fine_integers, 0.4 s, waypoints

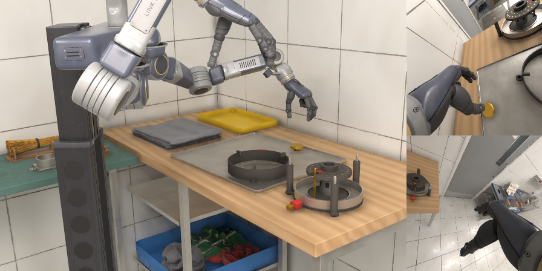R 367 -428 490, 0 0 -100, 100 0 0, 96, tips 15 -12 123, 21 106 124, 4 106 125, -13 107 122, -28 104 102. L 604 399 155, 0 -1 -100, -83 56 -1, 66, tips 15 -6 124, 24 -87 125, 6 -87 125, -10 -40 66, -21 -40 59. Base. Camera 342 -1493 647, -5 96 -28, 100 4 -4
36737,-42828,49047,-22191,-22211,17,9600,1496,-1203,12307,2111,10564,12424,395,10632,12533,-1254,10667,12163,-2814,10435,10223,60432,39929,15527,14681,-27752,111,6561,1473,-647,12422,2372,-8709,12540,636,-8707,12515,-1003,-4003,6604,-2117,-3959,5941,0,0,0

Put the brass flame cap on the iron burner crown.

36746,-42839,49032,-22190,-22202,18,9600,1492,-1200,12307,2112,10562,12425,393,10631,12533,-1256,10666,12164,-2815,10434,10224,60076,45251,10936,15699,-27242,28,6637,1486,-576,12420,2369,-8728,12539,632,-8726,12517,-1010,-4022,6643,-2083,-3961,5940,-17,5,0
